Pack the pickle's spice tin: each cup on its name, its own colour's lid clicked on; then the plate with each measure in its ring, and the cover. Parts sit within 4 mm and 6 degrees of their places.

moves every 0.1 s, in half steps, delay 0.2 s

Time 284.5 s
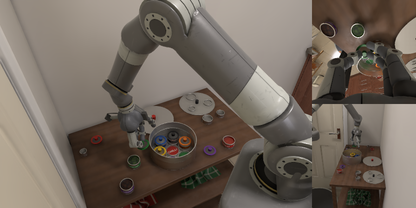C541 R474684410521598498520497598010t500483675i530515678m500517678r470595676e504542365

R484542492m500488496
R496524499499500502500i500495498m500487495
Rt500511496i500498500m500486495r500501500
hold
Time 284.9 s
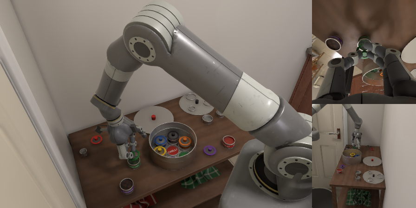C541 R468693407521598498521498598010t500484675i530506674m500518678r470594676e498549365

hold
R499510502
R497522501
R497526501
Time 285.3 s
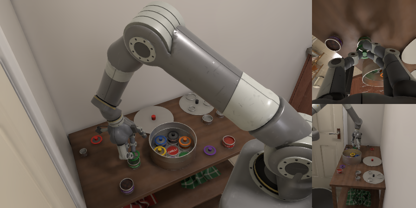C541 R468694408520598498521498598010t500484675i530505674m500518678r470595676e498549366

R499522502
R499514502
R497508501
R497504501
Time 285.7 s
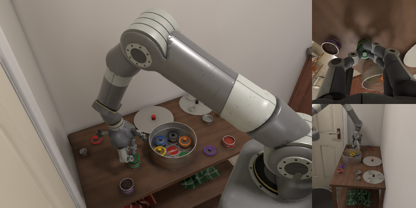C541 R468699408521598498521498598010t500484675i530505674m500518678r470595676e496553367

R498502499501500504500e506496508
R502502501503500510500i500499500m500485495e515484512
R506502500503500514500
R505504498503500516500
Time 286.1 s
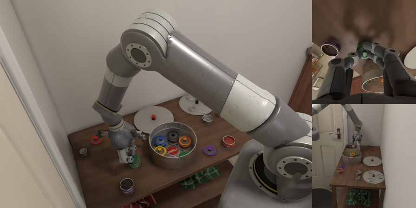C541 R467700408516599499521498598010t500484675i530505674m500518678r470595676e497552368

R504504499503500516500
R503502499
R502502501501500503500
hold
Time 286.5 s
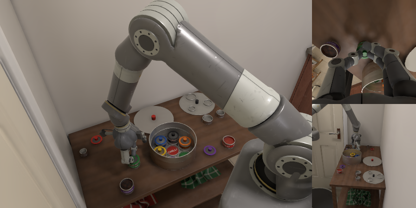C541 R468700408507600501521498598010t500485675i530504674m500518678r470595676e501548371

hold
R500514500
R500524500t500511496m500484494
R500524500t500512495m500486496
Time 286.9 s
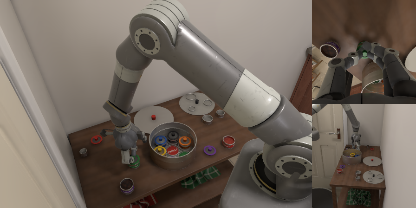C541 R468701408507600501521497598010t500485675i530504674m500518678r470595676e501548371

hold
hold
R502490501
R502454501
R506412502
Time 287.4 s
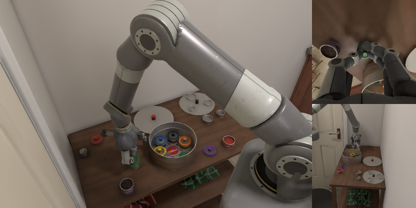C541 R468701408507600501521498598010t500485674i530504674m500519678r470595676e502548370

R519390500501504498500i500499500m500484494
R549396505499512497500
R583416513499520496500
R608444518498524493500
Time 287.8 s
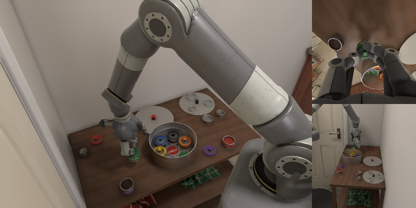C541 R471682408507600501523497597010t500486674i530504674m500519679r470595676e512533364

R624470517498528493500
R627492518498530493500
R626506517498528493500
R611514516498524493500
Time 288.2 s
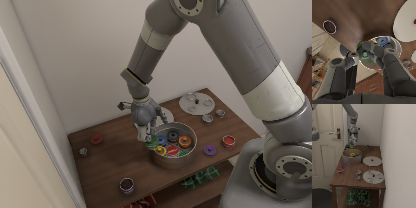C541 R495671412510599499541497591010t500486674i530503674m500519679r470595676e525524364

R593516514498522493500
R569514510500516494500
R545510505499510496500
R522504504
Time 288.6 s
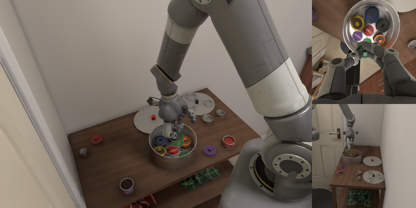C541 R518674415514599495557496582010t500486674i530503674m500519679r470595676e529523368

R508502501
hold
hold
Rt500511496m500483494
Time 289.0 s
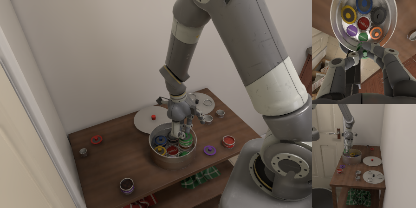C541 R523676415515599495559495580010t500486674i530503674m500519679r470595676e529524369

R500504500
R500528500501500498500
R498556499501500496500
R498574499
